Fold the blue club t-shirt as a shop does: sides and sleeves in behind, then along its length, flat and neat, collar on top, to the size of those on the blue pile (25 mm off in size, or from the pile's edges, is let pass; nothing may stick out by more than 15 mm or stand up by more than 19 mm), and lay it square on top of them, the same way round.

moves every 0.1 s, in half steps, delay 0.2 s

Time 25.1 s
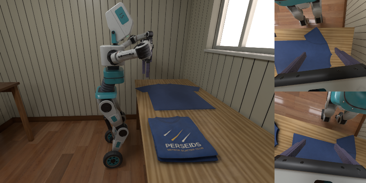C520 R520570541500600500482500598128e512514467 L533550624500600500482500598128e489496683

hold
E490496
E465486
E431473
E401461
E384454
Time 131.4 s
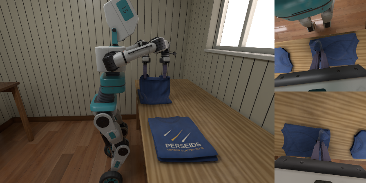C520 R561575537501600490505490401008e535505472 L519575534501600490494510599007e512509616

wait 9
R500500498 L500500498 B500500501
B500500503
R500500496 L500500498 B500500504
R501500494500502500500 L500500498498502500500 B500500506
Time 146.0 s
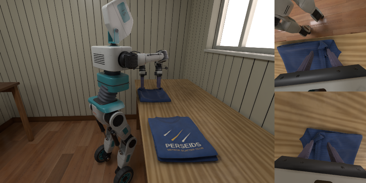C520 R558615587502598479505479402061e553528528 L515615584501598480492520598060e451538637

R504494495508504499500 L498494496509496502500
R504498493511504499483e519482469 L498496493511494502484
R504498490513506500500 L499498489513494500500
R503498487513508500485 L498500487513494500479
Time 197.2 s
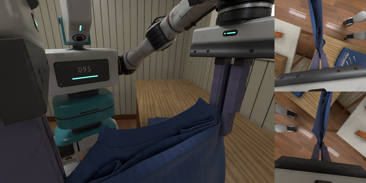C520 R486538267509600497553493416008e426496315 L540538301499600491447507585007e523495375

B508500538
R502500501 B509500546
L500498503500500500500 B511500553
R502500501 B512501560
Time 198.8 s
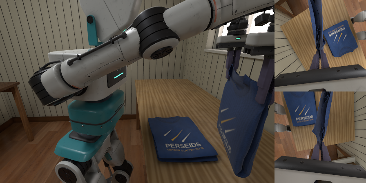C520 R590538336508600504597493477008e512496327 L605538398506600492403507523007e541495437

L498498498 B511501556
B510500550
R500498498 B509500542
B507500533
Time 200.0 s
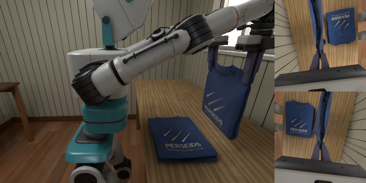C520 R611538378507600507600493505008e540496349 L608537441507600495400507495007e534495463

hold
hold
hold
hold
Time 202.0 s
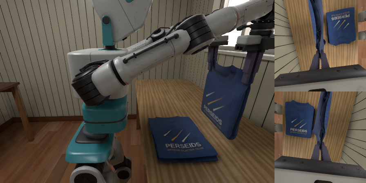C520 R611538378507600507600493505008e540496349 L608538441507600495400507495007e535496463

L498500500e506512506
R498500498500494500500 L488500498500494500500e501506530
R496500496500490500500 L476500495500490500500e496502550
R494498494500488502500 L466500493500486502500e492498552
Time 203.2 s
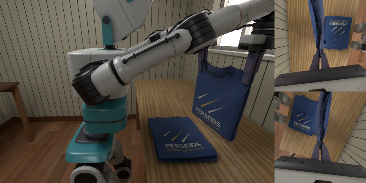C520 R609538375503600507596495529008e540495345 L591538436507600495404505471007e532497484

R490500492498474504500 L441500468498474504500
R488500492498472502500 L439500464498474504500
R488498490498472502500 L437500460496472506500
R488498490496472504500 L437500456496470506500
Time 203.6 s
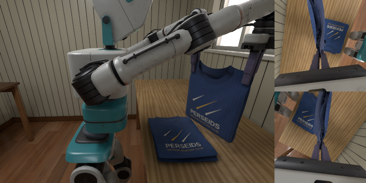C520 R607538374499600506589498546008e541496346 L578538429506600495411503454007e530496488

R488500490496470504500 L438502452496470504500
R486502490496470504500 L436502446496470504500
R484500487496470504500 L436500440494468504500
R482500487496468504500 L438502438494468504500e495478478
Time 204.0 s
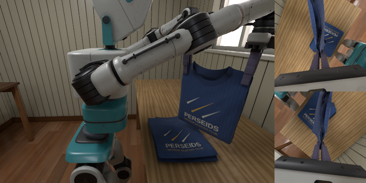C520 R604538371496600503576501564008e541495344 L564538420505600494423500436007e529494487

R484500487494468504500 L442502438494468506500e495476472
R484500489494470502500 L446502436494470506500
R484500491494470502500 L450502436494470504500
R486500494496470502500 L454502436494470502500
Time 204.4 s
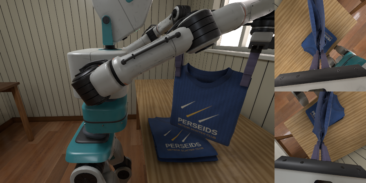C520 R601538369493600498559506581008e540494342 L551539406504600491441495419007e528489482

R488502496496472502500 L460502439494472502500
R488504496496474502500 L464504441494472502500
R486504496496474502500 L468504443494472502500
R486504498496474502500 L470506443494474502500
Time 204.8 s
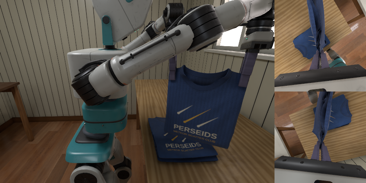C520 R598538367493600493540509591008e539493338 L541539392504599488460491409007e527484474

R488502498496474502500 L474506445494476502500
R488504498496476500500 L478506449496478502500
R488506498496478500500 L482506451496478500500
R488506498496480502500 L484504451496478500500
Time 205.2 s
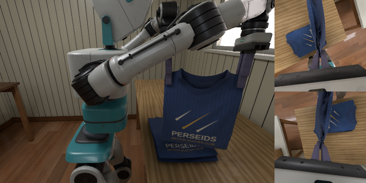C520 R595539366494599488521513597008e539492335 L534541380506599486479487403007e525481464

R488504498496482502500 L485504456496480500500
R490504498496482500500 L489506462496482500500
R492504498498484500500e492492488 L489506466496484500500
R492504500498486500500 L491504468496486500500
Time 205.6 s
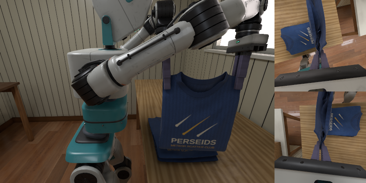C520 R593540366496599484506516599008e538491331 L530542369508598485495485401007e523479455

R492502500498488500500 L495502472496488500500
R496502500500492500500 L499502484
hold
hold
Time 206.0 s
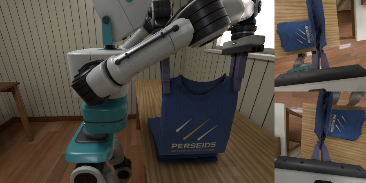C520 R591541366498598482495518598008e537490329 L528543362510598483505483402007e521478449

hold
hold
hold
L498498500
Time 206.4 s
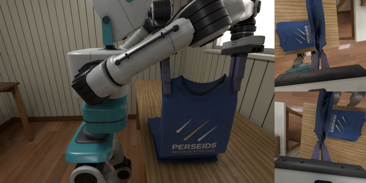C520 R591541366498598483494517598008e537490329 L528543362510598483506482402007e521478448

hold
hold
hold
hold
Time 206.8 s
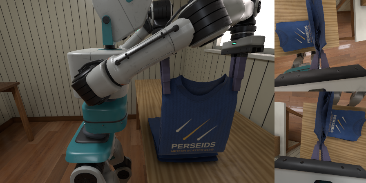C520 R591541366498598483494517598008e537490329 L528543362510598483506482402007e521478448

hold
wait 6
R500506498498500500500 L500506498
R500514498 L498514498498500500500
R500520498496500500500 L498520498496500500500
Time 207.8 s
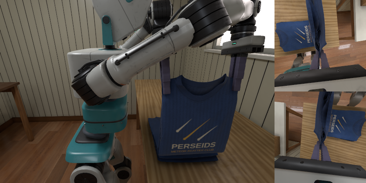C520 R591541366498598483494517598008e537490329 L528543362510598483506482402007e521477448

R500520498 L500520498496498500500
R500520500496498500500 L502520500496498500500
R500520500 L500520500496500500500
R500518508496500500500 L498518506496500500500
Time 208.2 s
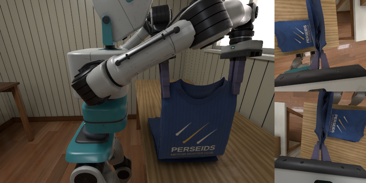C520 R591545365498598480494520598008e537491328 L528547361510598481506480402007e522478449

R500516514 L500516514
R499514526498500500500 L499514526498500500500
R497514536498500500500 L499514534496500500500
R497516542496498500500 L497516540
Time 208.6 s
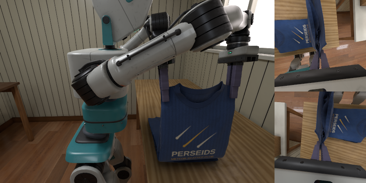C520 R591549367498598478494522597008e538493329 L528551362511597479506478403007e523479452

R497520542496498500500 L497518540496500500500e499498544
R497522542496500500500 L497522540496500502500
R499524542496500500500 L497526540496498502500
R499528542494500498500 L497528540494498500500
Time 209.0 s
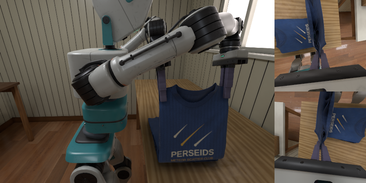C520 R590553375498597476494524597008e540494337 L528555371511596476506475403007e524479461

R497530540494500498500 L499528540494500500500
R497530540494500500500 L499530538496500500500
R499532538496498500500 L499532536496500500500
R499534536496498500500 L497532536494500500500
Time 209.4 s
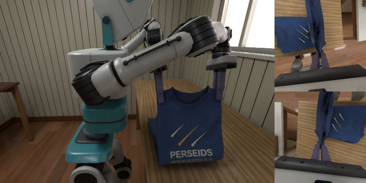C520 R589559384499596472494528596008e542498346 L527561379511595472506471404007e525481472

R497532534494500500500 L497532534494500500500
R497532534494500500500 L497532532496500500500
R499532530496500498500 L497530528496500500500
R499532526496500498500 L497528526496500500500
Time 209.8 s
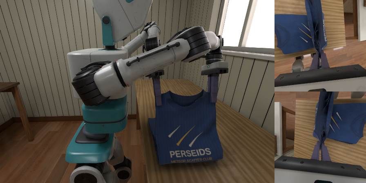C520 R589566391499595469494531595008e542503356 L527567386511594469506468405007e525484481

R499528524496498500500 L499528524496500500500
R499524522496498500500 L499526520496498500500
R499520518 L499520516
R500512510498500500500 L500512510498500500500
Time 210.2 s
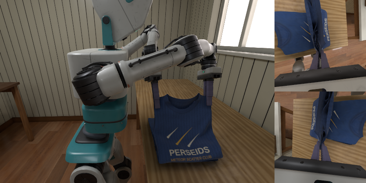C520 R589573398499594465494535593008e542508364 L526575393512593465505465407007e525487487

R500504502
hold
hold
hold
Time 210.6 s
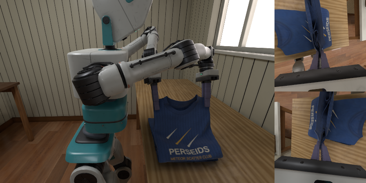C520 R589576401499593463494537593008e541510368 L526578395512593464506463407007e525489490

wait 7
R500500498
B500500502
R500500498 L500500498 B500500503
R500500498500502500500 L500500498500502500500 B500500505
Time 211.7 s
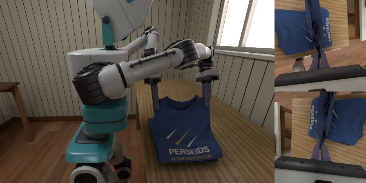C520 R589576401499593463494537593008e541510367 L526578395512593464506463407007e525489490

R500500494 L500498496 B500500506
R500500492 L498498496 B500500507
R500498490498502500500 L498500494498502500500 B500500508
R499498488 L498500492 B500500509
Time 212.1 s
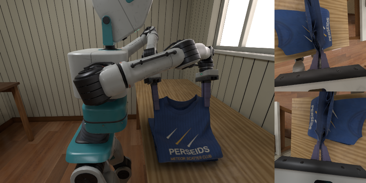C520 R589576402499593464494536593008e542510367 L526578396512593464506463407007e524489490

R499500486500502500500e503490484 L500500492500502500500 B500500510
R501500482500504500500e501488484 L501500492500504500500 B500500512
R499500480500504500500 L499500490500504500500 B500500513
R500500480500504500500 L499500490500504500500 B500500514
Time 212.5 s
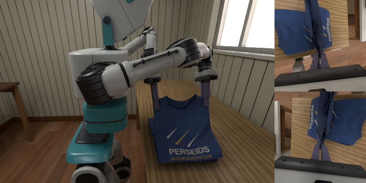C520 R589576403500593463493537593008e544509367 L526578396512593464507463407007e522489491

R500500478500504500500 L499500488500504500500 B500500515
R501500476500506500500 L499500486498506502500 B500500516
R501498474500506500500 L500498486498506502500 B500500517
R500498472500506502500 L500498486500506500500 B500500518
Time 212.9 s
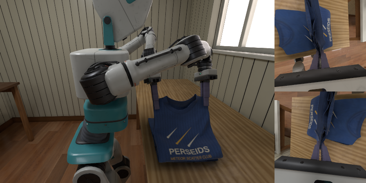C520 R589576404501593463492537593008e546507366 L526578397513593465508464407007e519490492

R498500469500506502500 L498500484500506500500 B500500519
R501500466498506500500 L499500482500506500500 B500500519
R502500466498508500500 L499500482498506500500 B500500520
R500500465500508500500 L497500481498508500500 B500500521
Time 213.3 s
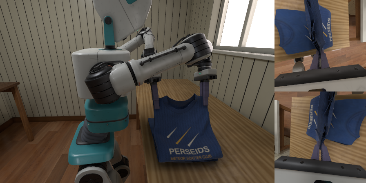C520 R588576405500593464491536593008e550506365 L526578398512593465509463407007e516491493

R499500463500508500500 L498500481500508500500 B500500522
R500498461500508500500 L498500481500508500500 B500500522
R501498461500508502500 L499500479500508500500 B500500522
R502500461499508502500 L499498479498508499500 B500500523
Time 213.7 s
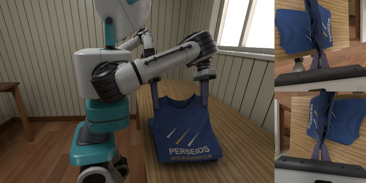C520 R588576406501593463491537593008e554504364 L526578398513593464509463407007e513492493

R501500459498508499500 L500498479498508499500 B500500524
R500500458498508499500 L498500479500508500500 B500500524
R501500458500510500500 L499500477500508500500e510498476 B500500524
R502500456500510500500 L498500476500510500500 B500500524
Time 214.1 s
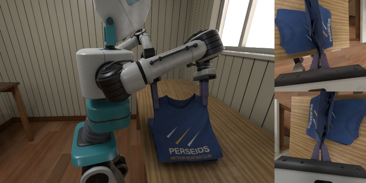C520 R589576406501593463491536593008e558503363 L526577398513592464509463408007e508493494

R501498456499508502500 L500500477500510500500 B500500525
R500498455499508502500 L498500478498508499500 B500500525
R501500455500510500500e501490460 L498500478498508499500 B500500524
R502500455498510499500e500490463 L499500476500510500500 B500500524
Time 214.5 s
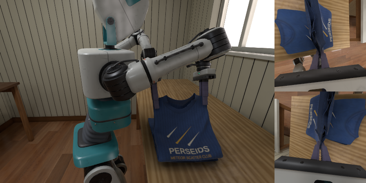C520 R588576407501593463490537593008e562502362 L526578398513593465510464407007e504493493

R502498457497510501500e501496463 L500500476499510502500 B500500524
R501500456499510502500e501496461 L499500478499510502500 B500500524
R502500456500508500500 L498500477500508500500 B500500524
R500498457500508500500 L497498476498508499500 B500500524
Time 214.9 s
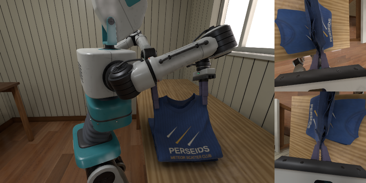C520 R588576407501593463490537592008e566500361 L526578399513593465510463407007e500495493

R500500457500510500500 L499498477498510499500 B500500523
R501500457499510502500 L499500477500510500500 B500500523
R502500457497508501500 L500500477500508500500 B500500522
R502498459498508499500 L499500478500508500500 B500500521
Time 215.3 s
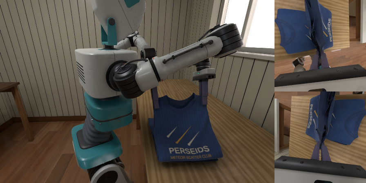C520 R588576407501593464490536593008e569500360 L526577399513592464510463408007e496496492

R501498461500508500500 L498500480500508500500 B500500521
R502500461499508502500 L499500480498508499500 B500500520
R501502462499508502500 L499500480498508499500 B500500519
R501500464500508500500 L499498480500508500500 B500500519
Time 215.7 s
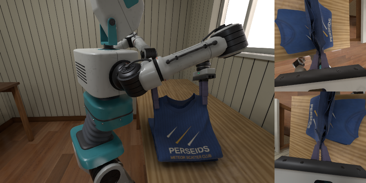C520 R588576407501593463490536593008e572500359 L526578399513593465510464407007e493497491

R500498466500508500500 L500500480499506502500 B500500518
R501498466500508500500 L499500482499506502500 B500500517
R500500467500506500500 L498500483500508500500 B500500515
R499500469497506500500e497496475 L498500483500508500500 B500500514
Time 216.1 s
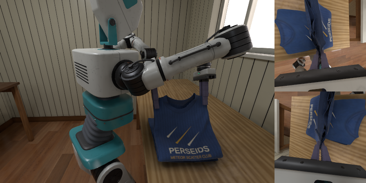C520 R588576406501593464490536593008e575500358 L526578398513593464510463408007e490499490

R501500470497506500500 L500498484498506499500 B500500514
R500500474500506500500 L500500487498504499500 B500500513
R499500476500506500500 L500500487500504500500 B500500512
R502500476 L499500486500504500500 B500500510
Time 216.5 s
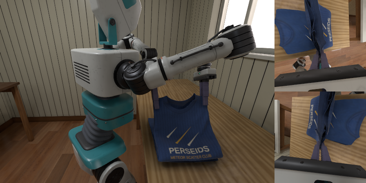C520 R588576405501593463491537593008e576500357 L526577398513593464509463407007e488500489

R501500477499504502500 L499500489500504500500 B500500509
R500500482499504501500 L501500490500504500500 B500500508
R501500484499504499500 L500500492499504501500 B500500507
R501500484 L498500493 B500500505
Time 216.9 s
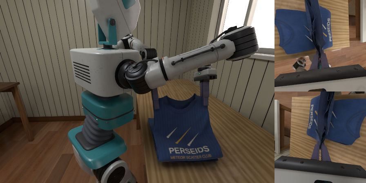C520 R588576405500593463491537593008e577501356 L526578397513593465509463407007e486500488

R499498486500502500500 L498498493500502500500 B500500504
R500498489 L500498494
R501500493500502500500 L500500494500502500500 B500500501
R501500496
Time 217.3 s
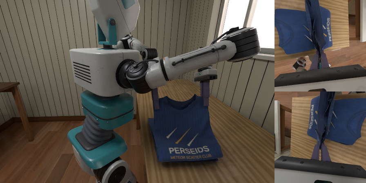C520 R588576404500593463492537593008e578502355 L526577397512593464508463407007e486501487

R500500497
hold
R499500499
R500500497 L500500497
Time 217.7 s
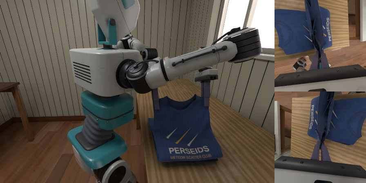C520 R589576402500593463493537593008e578502354 L526578396512593464507463407007e486501487

hold
hold
hold
hold
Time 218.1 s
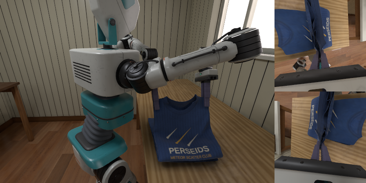C520 R589576402500593463493537593008e578503353 L526578396512593464507463407007e486501487

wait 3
R500506508497500500500 L498508511497500500500
R498514517 L496516521496502499500
R498520526494502500500 L497522527494502500500
R498524528494502500500 L497524527494500500500
R497528530494500500500 L498526528494500500500
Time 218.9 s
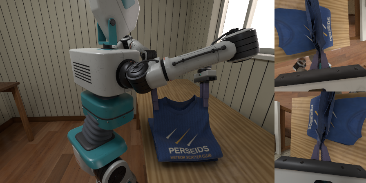C520 R588578404500593462493538592008e578503356 L526579398512592463506462408007e485502489

R497532533493498499500 L497530530494500500500
R498534534493498499500 L498532534493500499500
R497534535493500499500 L497534535492500500500
R497536535493500499500 L497534535492500500500
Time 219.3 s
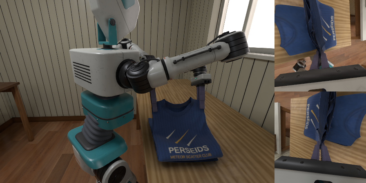C520 R588585411500590457494543590008e580504367 L525586405512590459506458410007e483507497

R498538537493500499500 L497536535490500499500
R498538537490500499500 L497538535490500499500
R497540535490500499500 L497538535489500500500
R498540534490498499500 L497538535489500500500
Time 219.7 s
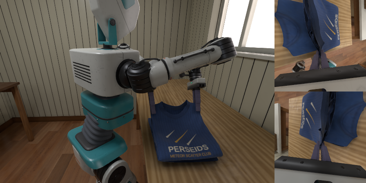C520 R587593419500587451494549587008e580508380 L525594413513587452506451413007e477515506

R498540534490498499500 L498536534490498499500
R497538533490500499500 L498536531490498499500
R497536530490500499500 L498534528489500500500
R498534528490500499500 L498532528490500499500
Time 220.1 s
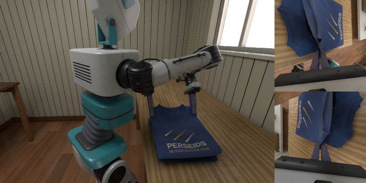C520 R587601426501584445494555583008e577515395 L524601420513583446506445416007e471525513

R498532526491498497500 L497530527490500499500
R499528521491498497500 L498528523492500500500
R499526518493500499500 L499524518492500500500
R499524516493500499500 L499522516493500499500
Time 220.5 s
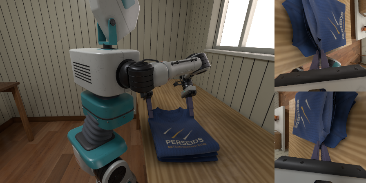C520 R586609433501578438494562578008e573524407 L523609427513578439505438422007e464535518

R499522513 L498520514494500500500
R499518513496498499500 L498518511497500500500
R500516508 L500520511499500501500
R500516508
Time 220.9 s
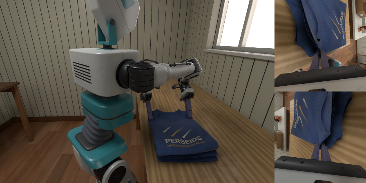C520 R586614436502575434495566575008e568531414 L523613429514574435505434425008e459542520

L500514508
L500512506504498501500
hold
L499510507504500501500
